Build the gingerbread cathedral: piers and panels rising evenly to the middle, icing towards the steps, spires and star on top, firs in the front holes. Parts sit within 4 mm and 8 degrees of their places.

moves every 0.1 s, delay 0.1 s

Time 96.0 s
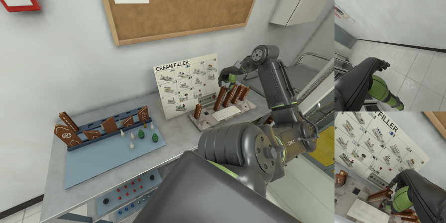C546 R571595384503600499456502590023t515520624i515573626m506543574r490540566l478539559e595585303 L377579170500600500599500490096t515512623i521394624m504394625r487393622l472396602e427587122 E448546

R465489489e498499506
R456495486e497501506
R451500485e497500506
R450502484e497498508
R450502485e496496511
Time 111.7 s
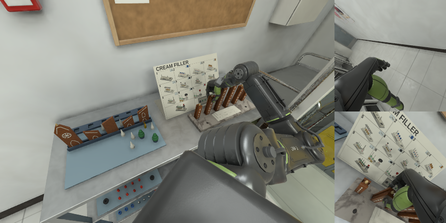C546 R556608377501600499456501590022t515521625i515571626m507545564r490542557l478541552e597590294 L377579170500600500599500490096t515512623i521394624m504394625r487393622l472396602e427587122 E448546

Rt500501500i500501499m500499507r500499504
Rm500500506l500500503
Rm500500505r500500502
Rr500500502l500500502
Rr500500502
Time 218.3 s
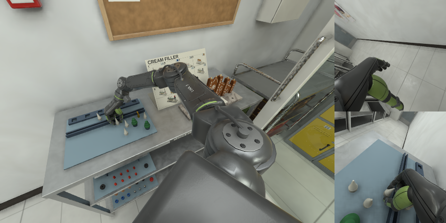C546 R428637359507599486410500456009t515528624i516561626m507544574r490540566l479539560e508563350 L377580170500600500599500490096t515512623i521394624m504394625r487393622l472396602e428587122 E448546

Rt500503499i500496498m500500499r500500499
Rt501508498i501492497m500500497r500500497l500500497
Rt501509498
Rt500510498i501492498m500500497r500500497l501500497
Rm500500497r500500497l501501498
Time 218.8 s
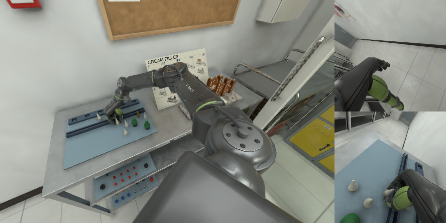C546 R428637359507599486410500456007t515529624i516559625m507544572r490540563l479539557e508563350 L377580170500600500599500490096t515512623i521394624m504394625r487393622l472396602e428587122 E448546

Rm500500497l501501498
Rt502508498m500500497r500500497l500500498
R501496500m500500497l500500498
R502487500m500500497r500501497l500500498
R508477501500501500500
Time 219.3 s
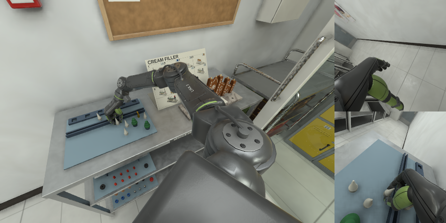C546 R428636359507599486410500456007t515530624i516559626m507544567r490540559l479540554e509562350 L377580170500600500599500490096t515512623i521394624m504394625r487393622l472396602e428587122 E448546

R518469503500502500500m500500497r500501498l500501498
R531468505500504500500
R542474507500507500500e549479504
R549481509499510500500m500501498r500501499l500501499e556483500
R551486509499513500500
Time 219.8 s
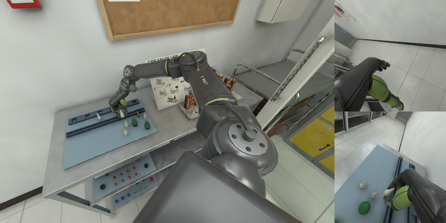C546 R443621361506599486407500464007t515530624i516559626m507544564r490541557l478541551e531552353 L377580170500600500599500490096t515512623i521394624m504394625r487393622l472396602e428587122 E448546

R551489509500516500500
R549491508500518500500r499501499
R546493507499518500500
R544494507499518499500
R542494508500518499500
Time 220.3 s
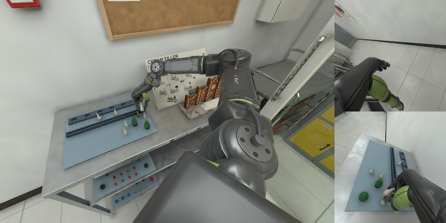C546 R469614366500599485400499496007t515530624i516559626m507545562r490542556l478542551e562553346 L377579170500600500599500490096t515512623i521394624m504394625r487393622l472396602e427587122 E448546

R542495507500518499500
R543494507500518500500
R542494507500518500500
R542494507500519499500
R542494507500519499500e528517470
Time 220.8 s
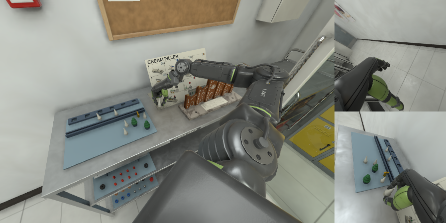C546 R492611370495599486405500531007t515530624i516559626m507545562r490542556l478542551e583561331 L377579170500600500599500490096t515512623i521394624m504394625r487393622l472396602e427587122 E448546

R542494507499518500500e524518470
R542494507499518500500
R542495507500518500500
R542495507500518499500
R542494508500518499500
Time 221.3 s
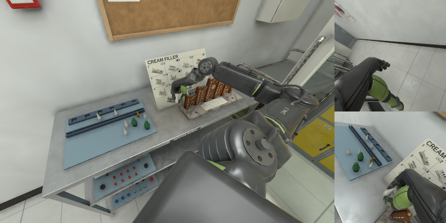C546 R516607374490599488422499562007t515530624i516559626m507545562r490542556l478542551e595569314 L377579170500600500599500490096t515512623i521394624m504394625r487393622l472396602e427587122 E448546

R541494508500518500500
R542494507500519500500e510507476
R541494507500518499500e509507477
R541494507500518499500e507504480
R541495508500519500500e506501482
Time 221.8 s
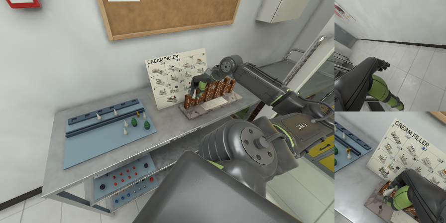C546 R538603379487599492448500585007t515530624i516559626m507545562r490542556l478542551e601571301 L377579170500600500599500490096t515512623i521394624m504394625r487393622l472396602e427587122 E448546

R541495509500519500500e505500485
R541494510500518500500e504499488
R540494512500518499500e502499493
R539494515500519499500
R538494518500519500500
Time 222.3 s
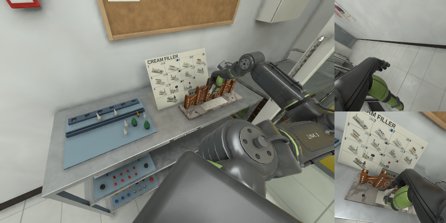C546 R561599384485599497481500598007t515530624i516559626m507545562r490542556l478542551e603571295 L377579170500600500599500490096t515512623i521394624m504394625r487393622l472396602e427587123 E448546

R537494520500518500500
R535494523500518499500
R533495525500519499500
R531495528500519500500e495493518
R530494531500519500500e492494524
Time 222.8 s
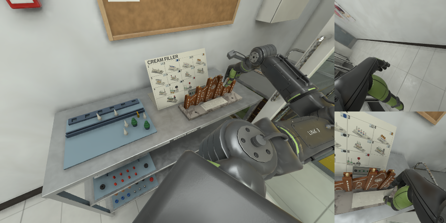C546 R581595397484599503516500599007t515530624i516559626m507545562r490542556l478542551e602567301 L377579170500600500599500490096t515512623i521394624m504394625r487393622l472396602e427587122 E448546

R530494535500518499500e489492529
R530494538500517499500
R530496542500515499500
R530500543501513499500
R528507541501510499500
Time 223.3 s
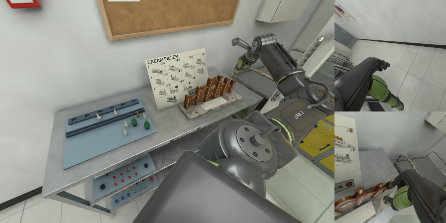C546 R598592417485599506546501589007t515530624i516559626m507545562r490542556l478542551e592560320 L377579170500600500599500490096t515512623i521394624m504394625r487393622l472396602e427587122 E448546

R524515534501506499500
R517519524501503499500
R509519513
R503515506501501499500
R501507502
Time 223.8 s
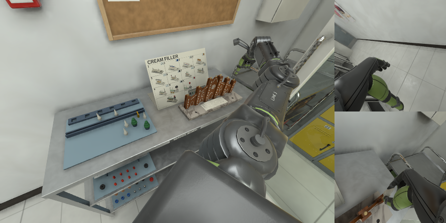C546 R608600430486599508553501585007t515530624i516559626m507545562r490542556l478542551e581557333 L377579170500600500599500490096t515512623i521394624m504394625r487393622l472396602e427587122 E448546

hold
hold
hold
hold
R499501499
R498501499
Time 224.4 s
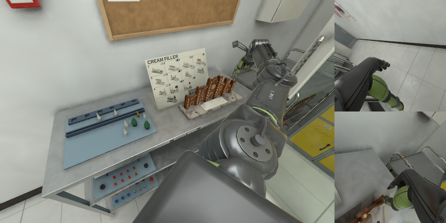C546 R608601431487599509554500584007t515530624i516559626m507545562r490542556l478542551e581557333 L377579170500600500599500490096t515512623i521394624m504394625r487393622l472396602e427587122 E448546

hold
hold
hold
R499506499
R499511498
R500513497500500499500
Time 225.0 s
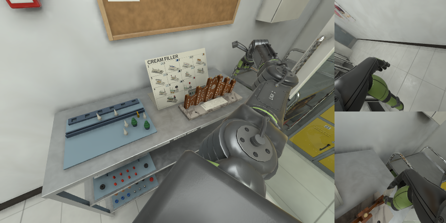C546 R607603431487599509554500584007t515530624i516559626m507545562r490542556l478542551e582558332 L377579170500600500599500490096t515512623i521394624m504394625r487393622l472396602e427587122 E448546

R500511498
R500507499
hold
hold
hold
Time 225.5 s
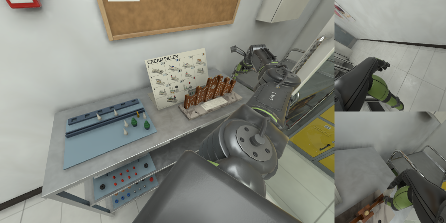C546 R608607430487599509554499584007t515530624i516559626m507545562r490542556l478542551e583559331 L377579170500600500599500490096t515512623i521394624m504394625r487393622l472396602e427587122 E448546

R500501498501500500500
R501501497
R501501497
hold
hold
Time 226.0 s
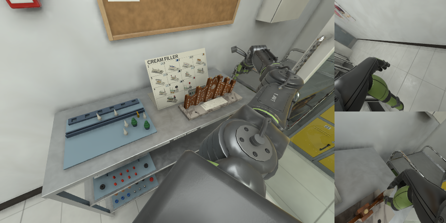C546 R608607429487599510554499584007t515530624i516559626m507545562r490542556l478542551e584559330 L377579170500600500599500490096t515512623i521394624m504394625r487393622l472396602e427587122 E448546

R499501500
hold
R499501500
R500502500
R501505501
R501507501
R501506500
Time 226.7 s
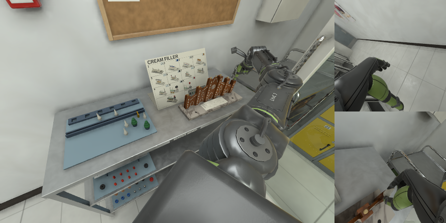C546 R608608430487599510554499584007t515530624i516559626m507545562r490542556l478542551e583559330 L377579170500600500599500490096t515512623i521394624m504394625r487393622l472396602e427587122 E448546

R500506500
R499506500
R499504500
R499502500
hold
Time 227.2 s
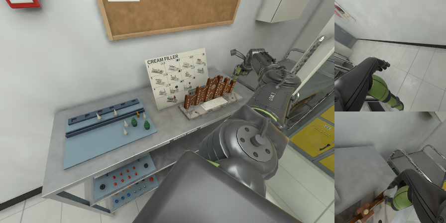C546 R608610430487599510554499584009t515529624i516560626m507545562r490542556l478542551e583559331 L377579170500600500599500490096t515512623i521394624m504394625r487393622l472396602e427587122 E448546

hold
Rt501504499i501496499
Rt500499500i500499500
Rt500498500i500502500
Rt500496500i499504500
Rt500491500i499512499m500500502r500499502l500499501
Rt500493500m500497504r501497503l501497503
Rt500498500i500507500m500499505r500499506l500499504
Rm499500506r500499504l501499503
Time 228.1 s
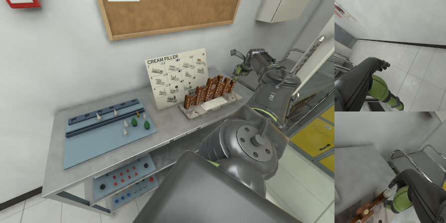C546 R608611430487599510554499584021t515521624i515572625m507543566r490540559l478540553e583559331 L377579170500600500599500490096t515512623i521394624m504394625r487393622l472396602e427587122 E448546

Rm499500506r500500503l501499505
Ri500499500m500500506r500500502l501499504
Rm500500502r500500502l500500504
Rm500500502r500500502l500500502
Rr500500502
R499496499r500500502
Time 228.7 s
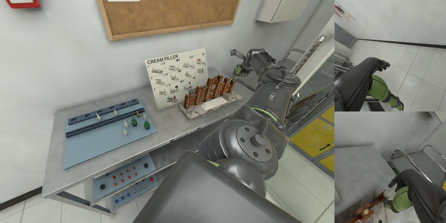C546 R608611430487599510554499584020t515522624i515572626m506543573r490540564l479539559e583559331 L377579170500600500599500490096t515512623i521394624m504394625r487393622l472396602e427587122 E448546

R499487499
R497476497500499500500
R493465494500498500500
R488461487500496501500
R480465478500494501500e519504477
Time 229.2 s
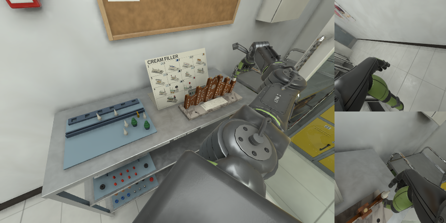C546 R606598428487599510552499585020t515522624i515572626m506543574r490540566l479539560e587558326 L377579170500600500599500490096t515512623i521394624m504394625r487393622l472396602e427587122 E448546

R474474470500492500500e522509472
R468484464500490500500e523508467
R464493462499487500500e520508466
R462500460499484500500e517510467
R461504462499482501500e513511471
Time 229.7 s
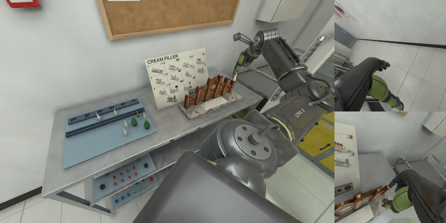C546 R591586410486599508535498594020t515522624i515572626m506543574r490540566l479539560e599562309 L377579170500600500599500490096t515512623i521394624m504394625r487393622l472396602e427587122 E448546

R460507465499481501500e509512476
R458507469499480501500
R455506473499480501500
R452507476499480501500
R452507480499481501500
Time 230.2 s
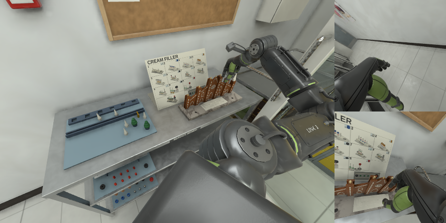C546 R569589392485599502501498600020t515522624i515572626m506543574r490540566l479539560e602567300 L377579170500600500599500490096t515512623i521394624m504394625r487393622l472396602e427587122 E448546

R450506484499481501500e497503507
R449505488499481501500e495502513
R449505491499481500500e493499518
R450506494500481500500e491499521
R449505496500481500500
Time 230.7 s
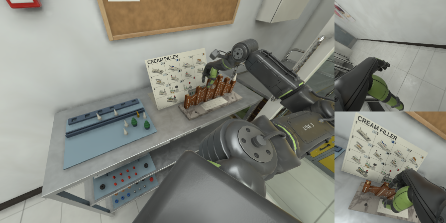C546 R542591385485599496466499594020t515522624i515572626m506543574r490540566l479539560e599567307 L377579170500600500599500490096t515512623i521394624m504394625r487393622l472396602e427587122 E448546

R448505496500481500500
R449506496500481500500
R449505497500482501500
R449505497500482501500
R450505497500482500500
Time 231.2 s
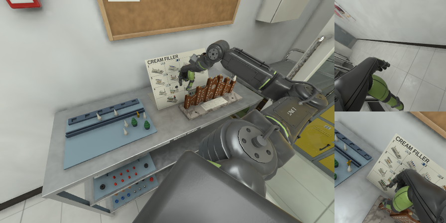C546 R514593382488599491435499576020t515522624i515572626m506543574r490540566l479539560e591562322 L377579170500600500599500490096t515512623i521394624m504394625r487393622l472396602e427587122 E448546

R449505496500481500500
R449505496500481500500
R448504496500482500500
R449505496500482500500
R450505496500482500500
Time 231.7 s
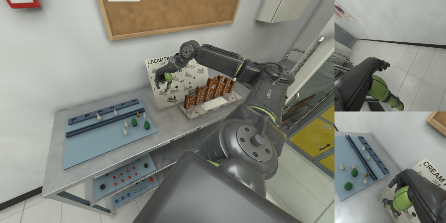C546 R486595380493599487412500548020t515522624i515572626m506543574r490540566l479539560e573555339 L377579170500600500599500490096t515512623i521394624m504394625r487393622l472396602e427587122 E448546

R450505497500482500500
R449504497500482501500e454487522
R449504496500482501500e453489519
R449504496501482500500
R449507495500482500500
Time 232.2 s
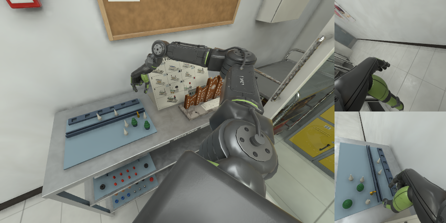C546 R459598378498599485401500515020t515522624i515572626m506543574r490540566l479539560e547550351 L377579170500600500599500490096t515512623i521394624m504394625r487393622l472396602e427587122 E448546

R448509496500483500500
R448513496501485500500
R453519496501488501500
R459527496500491501500e450512496
R467534498500494500500
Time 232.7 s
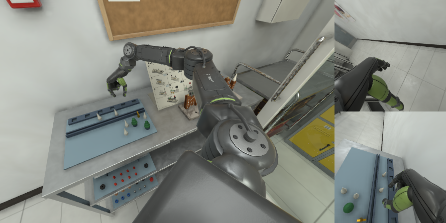C546 R432605375503599485401500487020t515522624i515572626m506543574r490540566l479539560e516554352 L377580170500600500599500490096t515512623i521394624m504394625r487393622l472396602e428587122 E448546

R478539499501496500500
R488537500501497500500
R495527501
R499516500
hold
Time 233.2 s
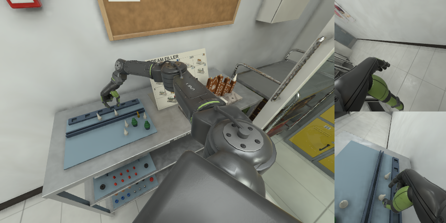C546 R422622375504599485402501480020t515522624i515572626m506543574r490540566l479539560e504563349 L377580170500600500599500490096t515512623i521394624m504394625r487393622l472396602e428587122 E448546

hold
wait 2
R501501500
hold
R502501500
hold
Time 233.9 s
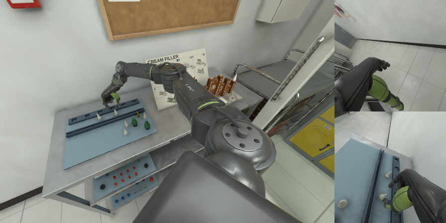C546 R423623375504599485402501481020t515522624i515572626m506543574r490540566l479539560e505563349 L377580170500600500599500490096t515512623i521394624m504394625r487393622l472396602e428587122 E448546

hold
hold
R499510500
R498519500500500501500
R499526500
R500528500
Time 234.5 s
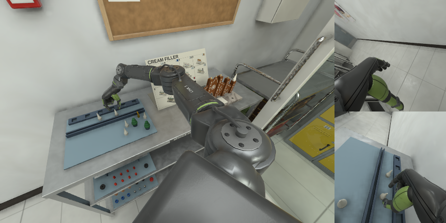C546 R422628375503599485402500481020t515522624i515572626m506543574r490540566l479539560e503567348 L377580170500600500599500490096t515512623i521394624m504394625r487393622l472396602e428587122 E448546

R500524500e494510495
R501516500e497505497
R501508500
R501503500500501500500
hold
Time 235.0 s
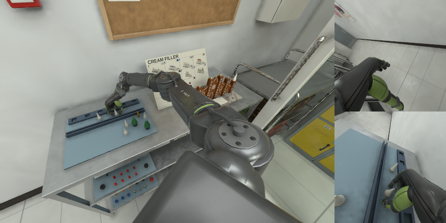C546 R422637375503599485402500481020t515522624i515572626m506543574r490540566l479539560e501570347 L377579170500600500599500490096t515512623i521394624m504394625r487393622l472396602e427587122 E448546

hold
Rt500505500i500494500
hold
Rt500505500i500494500
Rt500504500i500494500
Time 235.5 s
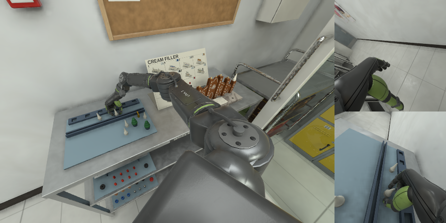C546 R422637375503599485402500481013t515527624i515567626m506543574r490540566l479539560e501570347 L377579170500600500599500490096t515512623i521394624m504394625r487393622l472396602e427587122 E448546

Rt500504500i501494500
Rt500504500i501493500
Rt500504500i501493500
Rt500503499i500495498
Rt500508497i501492496m500500497r500501498l500501498
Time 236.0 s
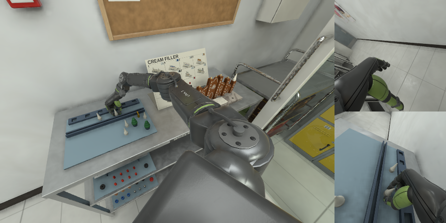C546 R422637375503599485402500481007t515530625i516560627m506543574r490540566l479539560e501570347 L377579170500600500599500490096t515512623i521394624m504394625r487393622l472396602e428587122 E448546

Rt501509497i501492496r500500497l501500497
Rt500511497i501491497m500500497r500500497l501501497
Rt500510498i501491498m500500497r500500497l501501497
Rm500500497r500500497
Rt501509498m500500497r500500497l500500498
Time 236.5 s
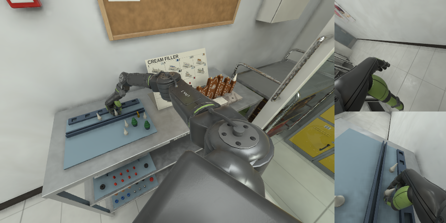C546 R422637375503599485402500481006t515531624i516560626m506544570r490540562l479540556e501570347 L377579170500600500599500490096t515512623i521394624m504394625r487393622l472396602e428587122 E448546

hold
R500499500m500500497r500501497l500500498
R501491499
R504483498m500500497r500501498l500501498
R517478494500502500500
